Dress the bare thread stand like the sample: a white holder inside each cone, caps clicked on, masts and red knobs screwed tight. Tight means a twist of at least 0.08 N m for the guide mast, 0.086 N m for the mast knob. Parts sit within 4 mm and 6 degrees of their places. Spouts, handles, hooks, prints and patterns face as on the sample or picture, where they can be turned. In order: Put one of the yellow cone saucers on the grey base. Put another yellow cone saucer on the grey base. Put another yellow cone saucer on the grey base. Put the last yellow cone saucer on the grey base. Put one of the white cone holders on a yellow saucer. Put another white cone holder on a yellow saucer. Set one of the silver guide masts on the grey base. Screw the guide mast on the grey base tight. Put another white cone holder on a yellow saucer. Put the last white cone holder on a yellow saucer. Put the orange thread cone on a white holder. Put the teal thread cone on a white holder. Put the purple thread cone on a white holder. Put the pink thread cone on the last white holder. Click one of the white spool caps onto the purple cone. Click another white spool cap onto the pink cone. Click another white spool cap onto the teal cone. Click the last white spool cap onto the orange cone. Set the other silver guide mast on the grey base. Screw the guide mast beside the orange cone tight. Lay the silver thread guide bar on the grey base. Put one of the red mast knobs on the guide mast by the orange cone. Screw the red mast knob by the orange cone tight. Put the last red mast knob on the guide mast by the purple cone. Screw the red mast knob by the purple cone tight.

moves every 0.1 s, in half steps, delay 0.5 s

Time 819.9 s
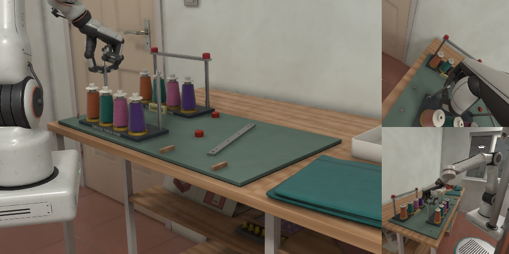C517 R426581675499600500585501553000t524552654i526580656m509564589r485561579l469559572e396484553

R498498498498592500500
R498498500498586502500
R498500500498576502500
R500500500498568502500
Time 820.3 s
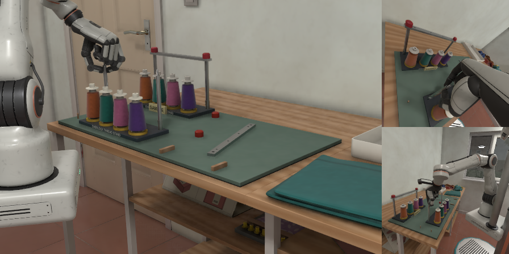C517 R425581675500600501599500486000t524552654i526580656m509564589r485561579l469559572e394490570

R500500500498562502500
R502500498500538502500t502507497i501495498
R502500498500514502500
hold
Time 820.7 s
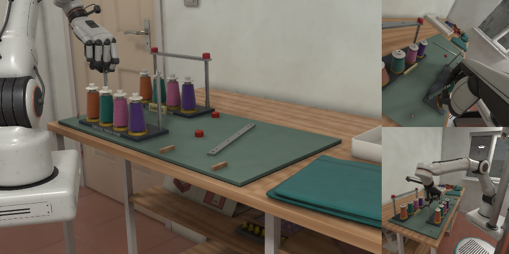C517 R424580675501600501570500429000t524552655i526580656m509564589r485561579l469559572e395502589

Ri501495497
Rt502505498i501496498
Rt500502499i500498499
Rt500499500i500501500
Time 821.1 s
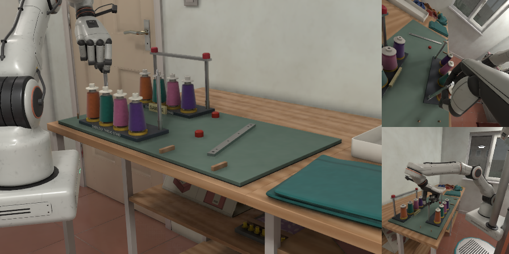C517 R423581675500600500541500409000t524552655i526579656m509564589r485561579l469559572e398513600

R502500496500496500500t500499500i500501500
R502500496500490500500t501498500i500502500
R502498496500468500500t501498500i500502500
R502498496500444500500t501498500i500503500
R502496496502432500500t500498500
R502496496502422500500
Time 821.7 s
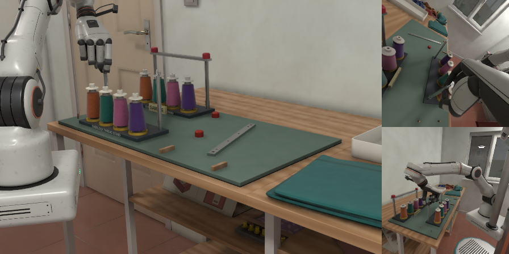C517 R424581675500600500541500409001t523550655i526580656m509564589r485561579l469559572e399513600

R502496496502414500500m500500501r500500501l500500501
R502496496502408498500t500501500i499501500m500498505r501499502l499499502
R502494498502408498500m500498510r501495505l499499505
R502494498502408500500m500498510r501496506l501497507
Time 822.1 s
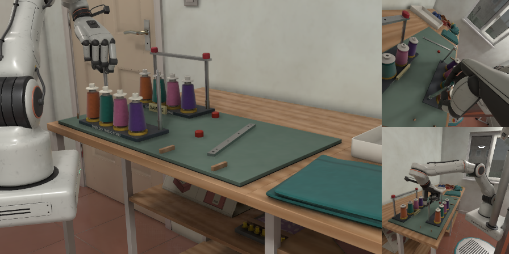C517 R424581675500600499566499425005t524548655i526583656m509564589r485561579l469559572e397508595

R502496498502406500500m499500509r500498509l502499504
R504496498504408500500m500499505r499500507l502497505
R504496500504416500500m500500503r499501505l501498504
R502496500504420500500m500500503r500500503
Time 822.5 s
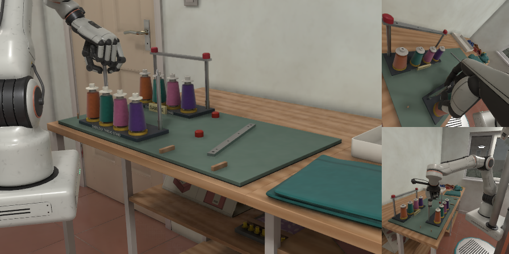C517 R425581674500600499598500480005t524547655i525584656m509563592r486560581l468559574e394494578

R502496500502428500500r500500502l501500502
R502496498504442500500l501501502
R502496500504452500500
R502496498502458502500
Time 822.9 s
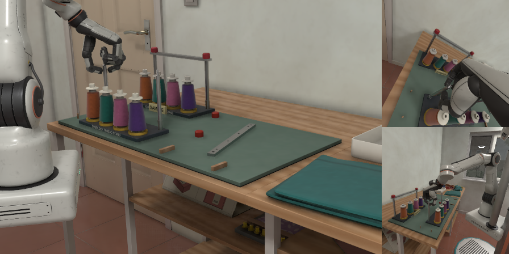C517 R425581675500600498588501547004t524548655i525585656m509561603r486557591l470555581e395485559

R502496500502458502500
R502498500502458502500
R502498498502458500500
R502498498502458500500
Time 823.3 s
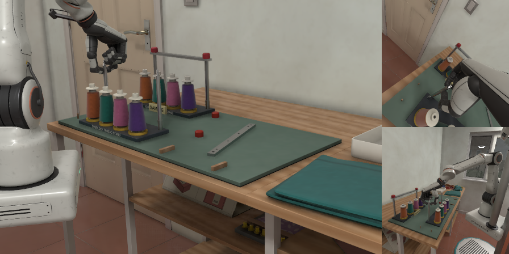C517 R426581675501600499556501583004t524548655i525585656m509561605r486557593l470555584e397483549

R502498500502458502500
R502498500500460502500
R500498500500458502500
R500498500500452502500
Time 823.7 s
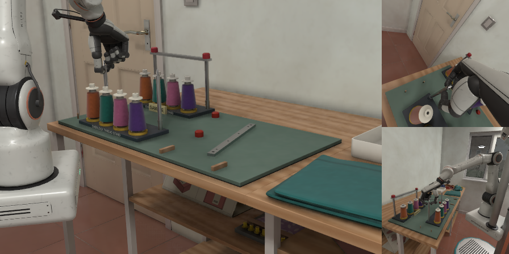C517 R426581676501600499527501596004t524548655i525585656m509561605r486557594l470556585e399482548

R500498502502448502500
R500498502502446504500
R498498500500442504500
R498500500498430502500
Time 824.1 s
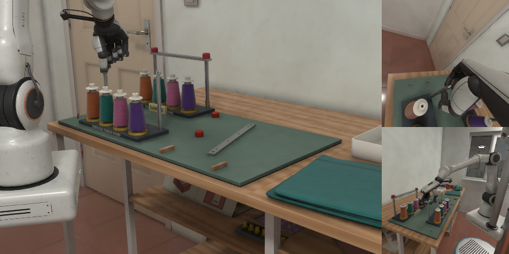C517 R426581676502600499496501600004t524548655i525585656m509561605r486557594l470556585e401483550

R498500500498420502500
R496500502498414502500
R496500500498410504500
R496500498498408504500
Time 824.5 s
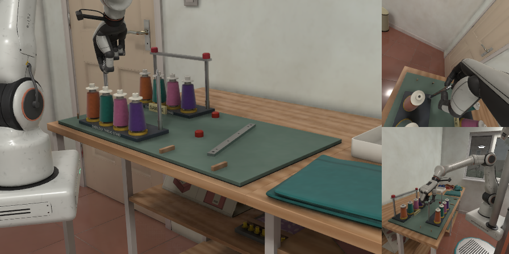C517 R426581677501600500458500591004t524548655i525585656m509561605r486557594l470556585e405485556

R496500498498412502500
R496500498496416502500
R496500498496442502500
hold
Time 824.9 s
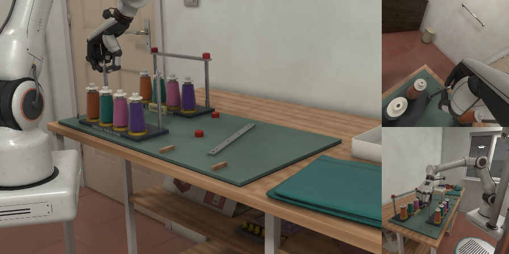C517 R425581677502600501414501551004t524548655i525585656m509561605r486557594l470556585e413492570

R498498496496496500500
R498498498
hold
Rt500501500i500500501
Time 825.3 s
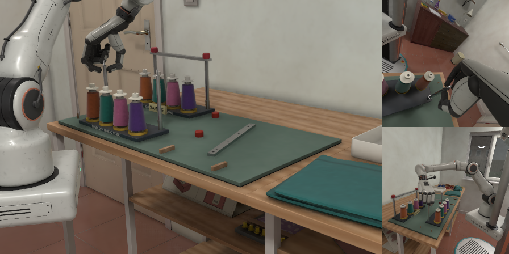C517 R424581677500600502401500489004t524548655i525585656m509561605r486557594l470556585e418505588

Rt500505500i500496501
R500498496500502500500
R500498496500506500500t500500499i500498499
R498498498500512500500t501501498i501499498m500501499r500500499l500500499
